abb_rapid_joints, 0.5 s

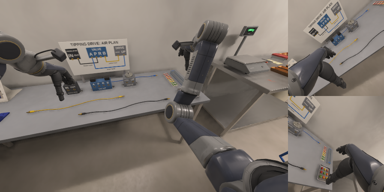R joints 1 79 17 80 -17 -98 -24, 633 -330 382, 31 -20 -93, 94 -6 33, 96, tips 15 -12 123, 21 106 124, 4 106 125, -13 107 122, -28 104 102. L joints 50 95 -52 90 72 -98 34, 536 253 332, 0 0 -100, -100 0 0, 96, tips 15 12 123, 21 -106 124, 4 -106 125, -13 -107 122, -28 -104 102. Torso joints 574. Base. Head -10 40. Camera 119 -14 596, 76 -14 -64, -18 -98 0
T_ROB_R: MoveAbsJ [0.5,78.7,17.5,80.4,-17.0,-98.1,-24.0], vmax, fine, tool0;
T_ROB_R: g_MoveTo 96.0;
T_ROB_R: Set_thumb [14.9,-12.0,123.1];
T_ROB_R: Set_index [21.1,105.7,124.2];
T_ROB_R: Set_middle [4.0,106.3,125.3];
T_ROB_R: Set_ring [-12.5,106.7,121.6];
T_ROB_R: Set_little [-28.1,104.4,102.2];
T_ROB_L: MoveAbsJ [49.9,95.2,-52.3,90.2,71.6,-98.2,34.1], vmax, fine, tool0;
T_ROB_L: g_MoveTo 96.0;
T_ROB_L: Set_thumb [15.1,12.0,123.1];
T_ROB_L: Set_index [21.1,-105.7,124.2];
T_ROB_L: Set_middle [4.0,-106.2,125.3];
T_ROB_L: Set_ring [-12.5,-106.9,121.5];
T_ROB_L: Set_little [-28.1,-104.4,102.2];
Set_torso [574.3];
Set_base [0.0,0.0,0.0];
Set_head [-10.1,39.5];

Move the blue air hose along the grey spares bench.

T_ROB_R: MoveAbsJ [22.7,68.8,-2.7,77.6,11.0,-98.6,-16.5], vmax, fine, tool0;
